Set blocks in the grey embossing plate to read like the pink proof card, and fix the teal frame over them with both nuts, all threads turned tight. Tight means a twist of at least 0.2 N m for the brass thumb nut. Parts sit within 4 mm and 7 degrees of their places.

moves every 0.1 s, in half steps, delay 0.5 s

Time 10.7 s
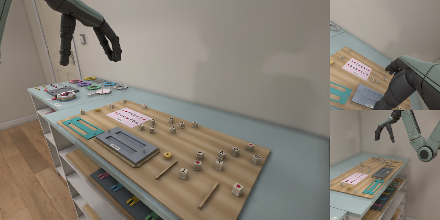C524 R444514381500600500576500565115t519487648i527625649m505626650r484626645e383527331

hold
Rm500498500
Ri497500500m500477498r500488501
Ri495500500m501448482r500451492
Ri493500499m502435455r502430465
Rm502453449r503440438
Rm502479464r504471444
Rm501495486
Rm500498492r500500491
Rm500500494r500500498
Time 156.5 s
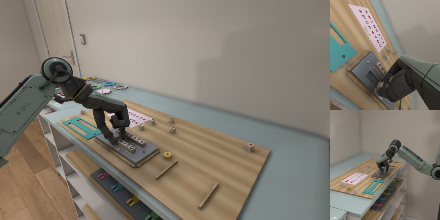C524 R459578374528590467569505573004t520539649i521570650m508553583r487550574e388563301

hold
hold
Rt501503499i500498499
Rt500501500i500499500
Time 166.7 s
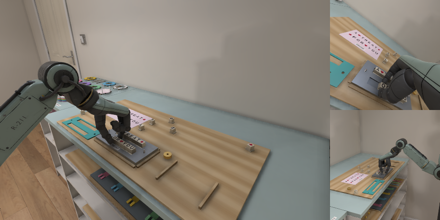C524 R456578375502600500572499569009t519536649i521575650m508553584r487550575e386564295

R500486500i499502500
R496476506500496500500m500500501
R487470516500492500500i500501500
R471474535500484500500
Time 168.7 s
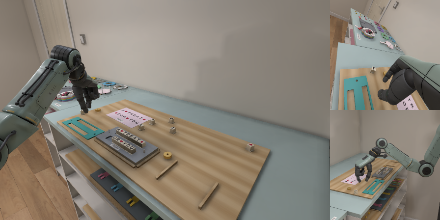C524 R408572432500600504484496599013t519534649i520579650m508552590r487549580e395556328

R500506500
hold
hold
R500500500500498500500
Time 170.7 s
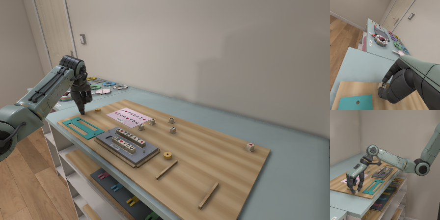C524 R398581442498600505469494595006t519538649i521574650m508552590r487549580e394554334

R500490500m500500496
R500476498t501503499m500500496r500500497
R504460494500504500500
R513452486500508500500
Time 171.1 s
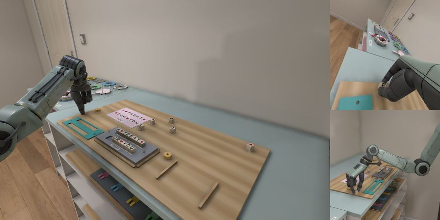C524 R398581442498600505469494595003t519540649i521571651m508552589r487549579e394554334

R529462465498518498500
R548478442496528498500i500498500m500500499r500501499
R565490422494538500500
R578496409492546500500
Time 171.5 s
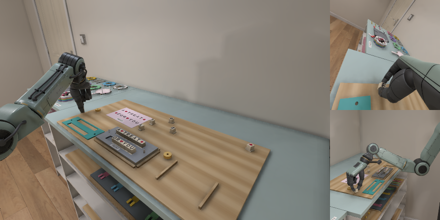C524 R399576442498600505470494595003t520539648i522571650m508553585r487549576e394553334

R582500403492550500500
R582502405492550500500
R584502405492548500500
R584502403492548500500
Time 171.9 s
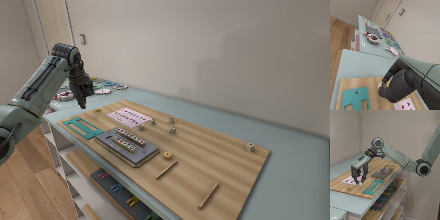C524 R409570430499600504490496599003t520540648i522572650m508553584r487549575e394556327

R584502403492550500500
R582502405492550502500
R576504411492546502500
R567508423492540502500
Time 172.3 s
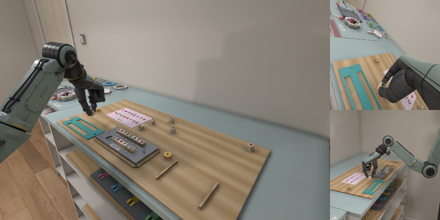C524 R425570411499600500523500597003t520540648i521572650m508553584r487550575e394560317

R548520446494528502500
R529528469496516500500
R513528484
R502520496
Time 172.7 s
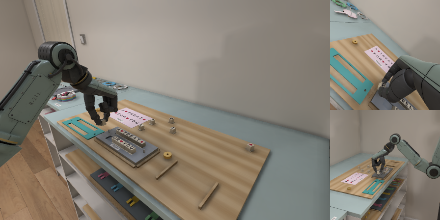C524 R442570390497600496557505582003t520540648i521572650m508553584r487550575e393562308

R500512500
hold
hold
hold
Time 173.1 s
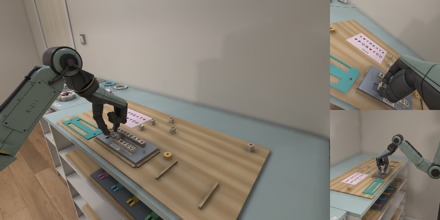C524 R452575380494600494571508570003t520540648i521572650m508553584r487550575e392563303

R500502498498500498500
R502506496498498498500
R504506498
R506504500
R504502500504500496500
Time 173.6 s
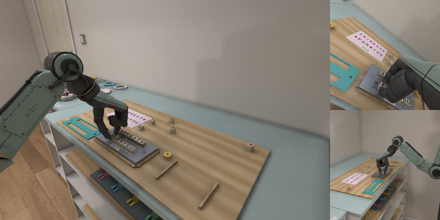C524 R452576380495600494571508570003t520540648i521572650m508553584r487550575e391563302

R500502496508500492500
R498504494508500492500
R498504494508500492500
R498502496
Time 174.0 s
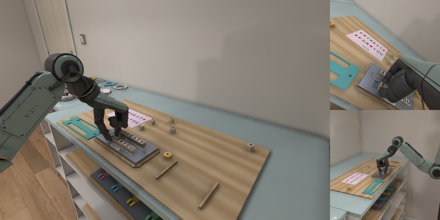C524 R452577379496600493570508571003t520540648i521572650m508553584r487550575e391563302

hold
hold
hold
Rt500501500i500499500
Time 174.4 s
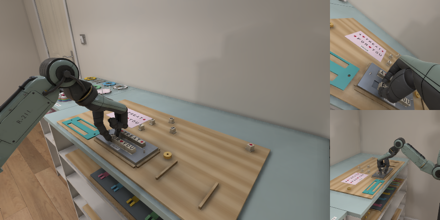C524 R453578379501600499570500571003t520539648i521572650m508553584r487550575e387563296

Rt500499500i500501500
hold
Rt500499500i500501500
Rt500499500i500501500
Rt500497500i499503500
Ri499503500
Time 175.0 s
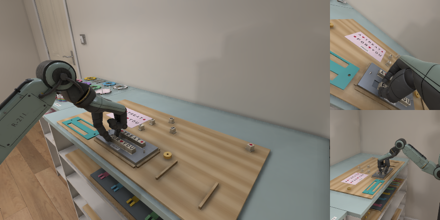C524 R452578379502600499570499571004t520539649i521572650m508553584r487550575e387564296

Ri499504500m500500502r500499502
Rm500500503r500499504
R500498500m500499504
R500490500t500498500i500503500m500500503r500500503
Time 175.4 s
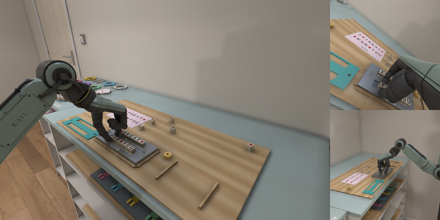C524 R452578378502600499571499571006t520538649i521573650m508553584r487550575e387564296

R504480500m500500503
R518472499500502500500t500498500
R536470495500504500500
R564482492500506500500
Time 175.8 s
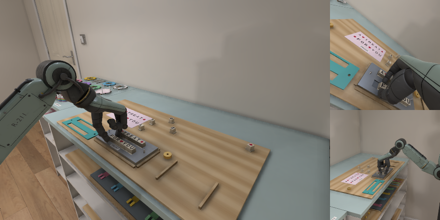C524 R452578378502600499571499571010t520535648i521577650m508553586r487549577e387564296

R590494490500508500500
R609500486502510500500
R615500486502512498500
R619498487500514498500
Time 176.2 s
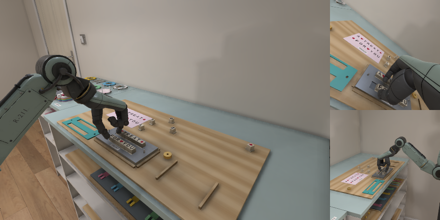C524 R455573378502600500571499570013t519534648i521579650m508552590r487549579e390563300

R619498487502512498500
R619500487502512496500
R617500485500512496500
R617500487502512496500
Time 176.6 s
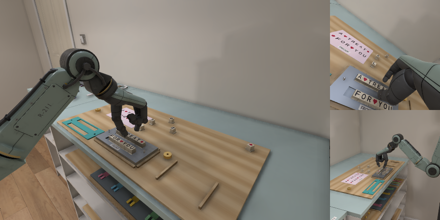C524 R476572376501600500576499565013t519533648i521579650m508552590r487549579e402561306

R619500487502512496500
R619500487502512496500
R619498487502514496500
R619498487500514496500
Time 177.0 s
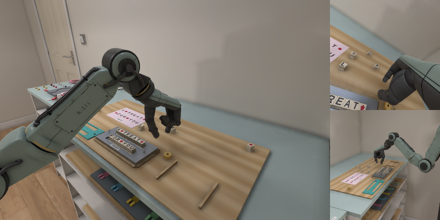C524 R502572373502600501581498558013t519533648i521579650m508552590r487549579e417555311

R617500487500512496500
R609500488502510496500
R600500490502510496500
R586506491500510496500
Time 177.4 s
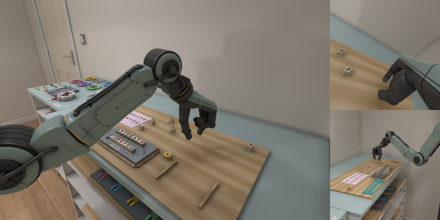C524 R529572369503600502586497550014t519533648i521580650m508552590r487549579e434546315

R570516493500508496500
R544518498
R520516501502502496500
R504510500
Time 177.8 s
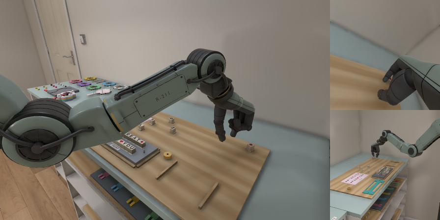C524 R554572366503600502590496543014t519533648i521580650m508552590r487549579e451533317

hold
hold
hold
R502512506498502500500
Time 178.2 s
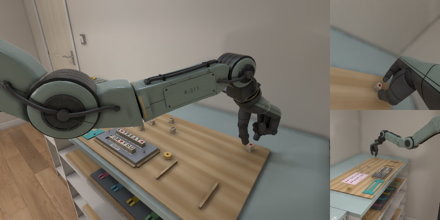C524 R567575365504600502592495539014t519533648i521580650m508552590r487549579e458524318

R504520510
R502520510
R500518506
R500512502
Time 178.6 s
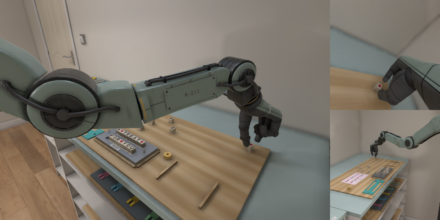C524 R567576365505600503592494538014t519533648i521580650m508552590r487549579e458525318

R502506500t500502500i500497500
Rt500505500i500494500
hold
Rt500504500i501494500
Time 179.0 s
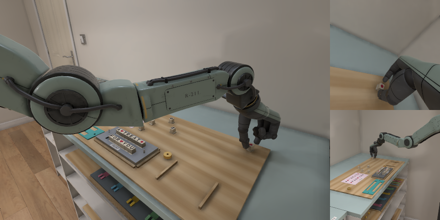C524 R568580366505600502593495537014t519533648i521580650m508552590r487549579e458524319

R498500500t500504500i501494500
Ri501494500
Rt500502499i500496498m500500499r500500499
Rt500502499i500497498m500500497r500500497
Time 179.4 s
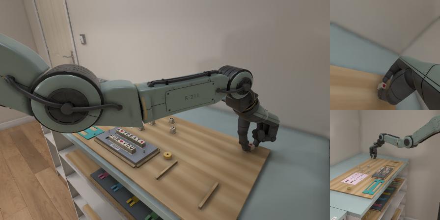C524 R568581367505600502593495537009t520536649i521576650m508552590r487549579e458523319

R500500500m500500496r500500496
R500490500m500500496
R500476500
R496462500500502500500
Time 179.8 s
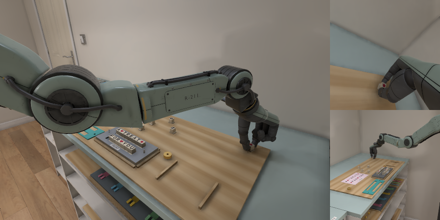C524 R568581367505600502593494537005t520538649i521572651m508552590r487549579e458524319

R490454502500508500500
R466466505500522500500
R440482508500536500500m500500499r500501499
R420492511500550500500
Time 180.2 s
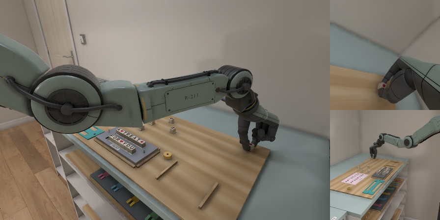C524 R568580367505600502593495537005t519538649i521572650m508553585r487549576e458524319

R409496512500558500500
R403500512498562502500
R397502512498566502500
R393502514498568502500
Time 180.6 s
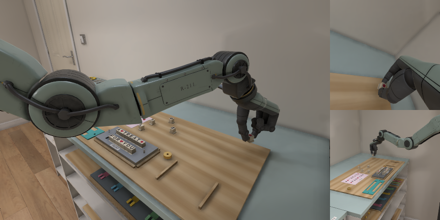C524 R563572367506600502596494526005t519538649i521572650m508553585r487549575e451531321

R387502516498572502500
R389506514498572502500
R410516510498558502500
R436526508498542504500
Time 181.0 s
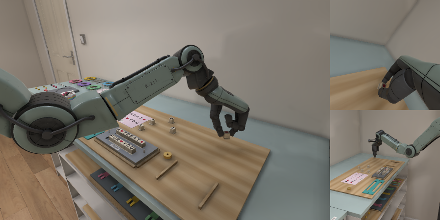C524 R542571370506600500598494482005t519538649i521572650m508553584r487550575e437540327

R466538505498524504500
R488542504
R496532500500502502500
R500518500i500499500
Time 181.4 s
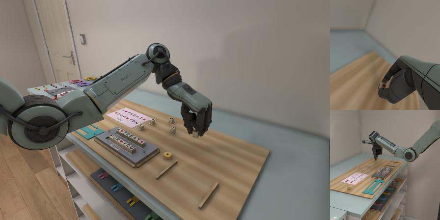C524 R518572372506600497576494435005t519538649i521572650m508553584r487550575e428541335

Rt500501500
R500502500t500499500i500501500
hold
Rt500498500i500501500
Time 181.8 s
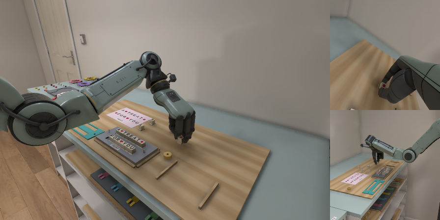C524 R512580373504600496565494424005t519538649i521572650m508553584r487550575e427542336

Rt500498500i500501500
Rt500496500i499504500
Rt500495500i499507500m500500502r500499502
Rt500497500m500500503r500499503
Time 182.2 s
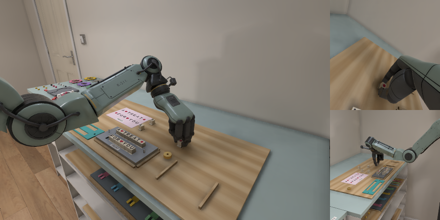C524 R512581373504600496565494424006t519537649i521573650m508553584r487550575e427542336

Rm500499504r500499504
Ri500502500m499500503
Rm499500502r500500502
R500498500500496500500
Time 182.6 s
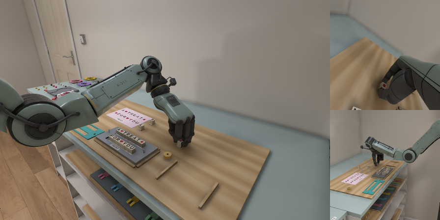C524 R512581373504600496565494424009t519535649i521574650m508553584r487550575e427542336

R500496500500478500500m500500501
R500498498500458500500
R500500498500438500500
R500500498500426500500
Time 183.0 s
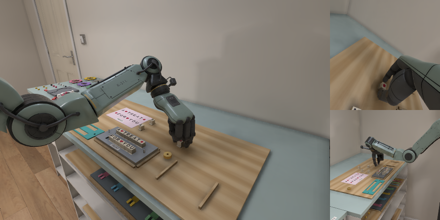C524 R512581373504600496565494424015t519532649i520580650m508552588r487549579e427542336

R500500498500424500500
R500500498502424500500
R500500498502426500500
R500500498502430498500
